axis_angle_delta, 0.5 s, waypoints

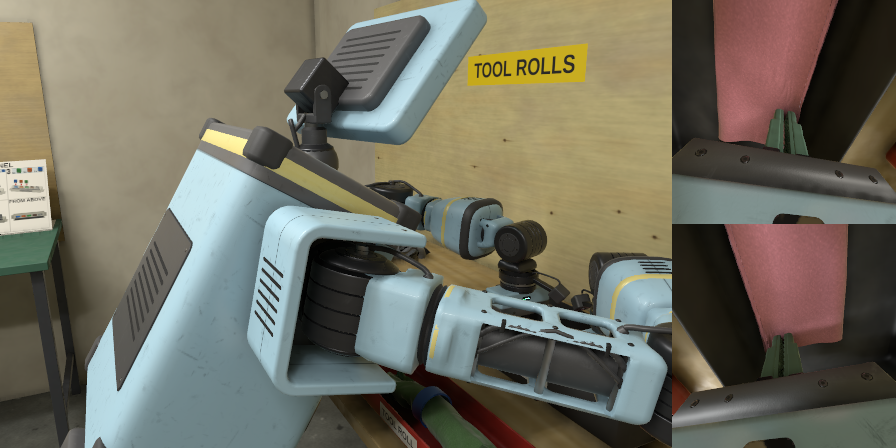R 518 -228 23, 2 1 -100, 100 -1 2, 3. L 516 -23 24, 0 0 -100, -100 2 0, 4. Base. Camera -155 -750 501, 38 89 -24, 92 -40 -2

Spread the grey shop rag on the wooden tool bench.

right position: -0.7 -0.4 -0.3; rotation: -0.35 0.91 -0.23 0.1; gripper: 0.7
left position: -0.5 0.0 -0.4; rotation: 0.04 0.92 0.38 0.1; gripper: 0.7
base: 0.0 0.0 0.0
